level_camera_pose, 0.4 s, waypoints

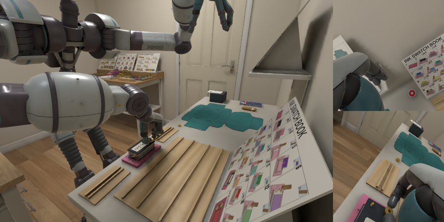R -67 364 594, -1 100 1, 54 0 84, 4, tips 25 41 133, 27 74 135, 9 56 86. L 168 -84 717, 0 100 0, -84 0 54, 119, tips 22 14 152, 30 -130 154, 6 -130 154. Base. Camera 412, -1 36 93, 100 2 0
R483591399499600501554500584004t500500500i500500500m500500500 L542479429500600500416500554119t500500500i500500500m500500500 B500500500

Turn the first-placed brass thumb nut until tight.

R483591399500600500553500585005t489500500i510501500m500500499 B500501500
